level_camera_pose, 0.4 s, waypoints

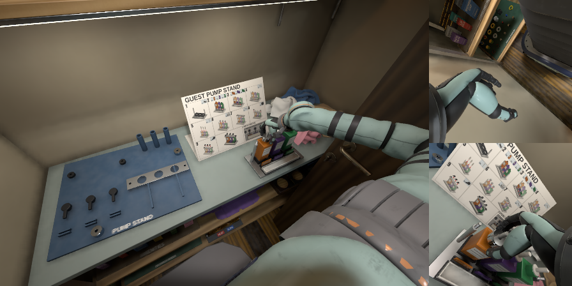R 225 504 495, 1 100 -1, -38 1 92, 41, tips 13 12 105, 20 66 105, 5 66 106. L -289 871 -235, 5 85 -53, 41 -50 -76, 39, tips 13 -4 104, 12 -75 105, 6 -36 62. Base. Head -31 46. Camera 1483, 1 74 67, 100 -2 0
R556626374501600499462501592041t500500500i500500500m500500500 L428718191505585447541450424039t500500500i500500500m500500500 B500500500 E500500

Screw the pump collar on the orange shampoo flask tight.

R557626374500600500409500542042
